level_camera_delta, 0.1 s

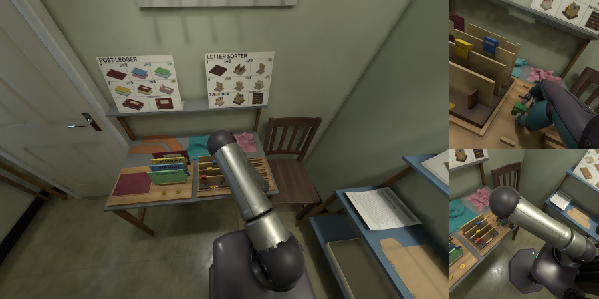R 79 814 504, -36 90 23, -10 -28 96, 11, tips 15 28 125, 15 65 125, 6 43 74, -10 40 66, -22 39 59. Base. Camera 868, 0 75 67, 100 0 0

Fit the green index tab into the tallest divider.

R500500500500500500492t500506500i500496501m500500499r499500500l500500500
